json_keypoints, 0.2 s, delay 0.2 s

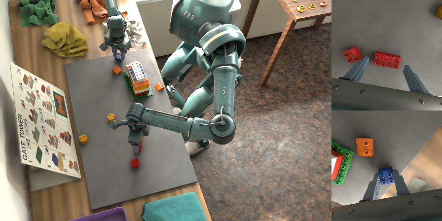R 355 -124 33, 0 1 -100, 65 -76 -1, 31. L 427 325 58, -1 0 -100, -53 -85 0, 81. Base. Camera 626 932 1373, -23 -45 -86, -92 38 5
{"right": {"points": [355.6, -125.1, 153.1, 339.0, -105.0, 33.3, 371.9, -143.5, 32.9]}, "left": {"points": [428.2, 325.2, 177.8, 400.3, 282.2, 58.0, 454.1, 368.2, 57.6]}, "base": [0.0, 0.0, 0.000]}

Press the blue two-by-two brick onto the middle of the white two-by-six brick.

{"right": {"points": [349.9, -100.9, 223.4, 344.2, -91.0, 103.5, 356.0, -108.4, 103.3]}, "left": {"points": [428.3, 325.2, 177.8, 400.4, 282.2, 58.0, 454.2, 368.2, 57.6]}, "base": [-0.1, -0.1, 0.000]}
